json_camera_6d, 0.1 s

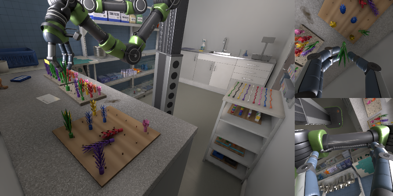R -229 -777 1013, -6 89 45, -91 14 -39, 126, tips 0 -75 146, 12 74 147, -12 74 147. L -323 -120 527, -7 89 45, -9 45 -89, 16, tips 0 17 144, 12 -17 146, -12 -15 146. Base. Camera 1324, 6 -89 -45
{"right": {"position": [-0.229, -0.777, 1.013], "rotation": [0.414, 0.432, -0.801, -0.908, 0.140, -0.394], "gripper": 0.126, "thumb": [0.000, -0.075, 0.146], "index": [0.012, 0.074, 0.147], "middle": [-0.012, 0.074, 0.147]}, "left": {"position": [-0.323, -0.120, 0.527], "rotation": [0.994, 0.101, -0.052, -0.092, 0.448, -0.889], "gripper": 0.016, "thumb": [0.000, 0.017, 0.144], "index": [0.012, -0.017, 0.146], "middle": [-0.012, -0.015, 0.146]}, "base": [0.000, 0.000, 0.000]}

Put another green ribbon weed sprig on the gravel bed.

{"right": {"position": [-0.229, -0.777, 1.013], "rotation": [0.414, 0.431, -0.802, -0.908, 0.139, -0.395], "gripper": 0.126, "thumb": [0.000, -0.075, 0.146], "index": [0.012, 0.074, 0.147], "middle": [-0.012, 0.074, 0.147]}, "left": {"position": [-0.354, -0.154, 0.588], "rotation": [0.997, 0.075, 0.013, -0.023, 0.460, -0.888], "gripper": 0.002, "thumb": [0.000, 0.013, 0.144], "index": [0.012, -0.013, 0.145], "middle": [-0.012, -0.012, 0.145]}, "base": [0.000, 0.000, 0.000]}
